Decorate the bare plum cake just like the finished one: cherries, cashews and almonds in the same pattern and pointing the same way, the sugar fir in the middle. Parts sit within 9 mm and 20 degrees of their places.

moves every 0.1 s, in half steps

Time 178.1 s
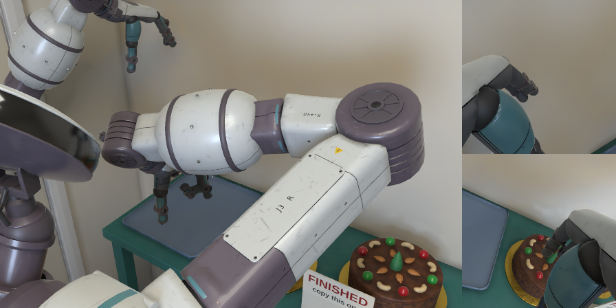C531 R474662469504600503577495564068t521498653i521618655m508554593e554586405 L448610562512598518436521426119t522514652i530370654m506370654e352647511

hold
hold
hold
hold
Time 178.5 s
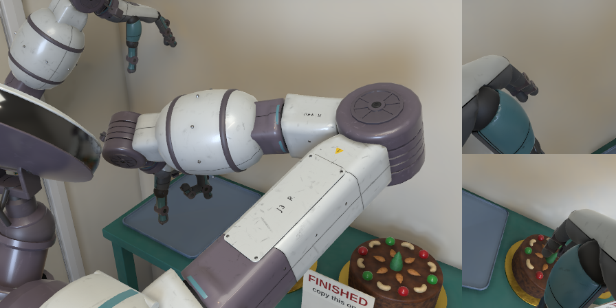C531 R475662469504600503577495564068t521498653i521618655m508554593e554586405 L448610562512598518436521426119t522514652i530370654m506370654e352647511

hold
hold
hold
hold
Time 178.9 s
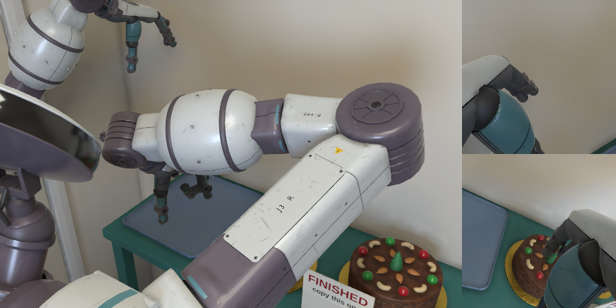C531 R475662469504600503577495564068t521498653i521618655m508554593e554586405 L448610562512598518436521426119t522514652i530370654m506370654e352647511

done
